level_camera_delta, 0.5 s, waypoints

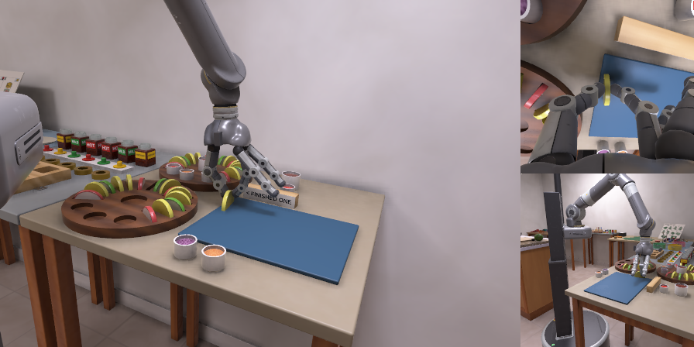R -57 282 775, 10 99 -3, 96 -10 -25, 7, tips 0 -16 176, 30 124 157, 0 14 179, -30 119 162. Base. Camera 333, 2 29 96, 100 -7 0

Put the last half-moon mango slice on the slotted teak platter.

R500478500500500500493t500502498i500490508m500494497r500500500 B500500500
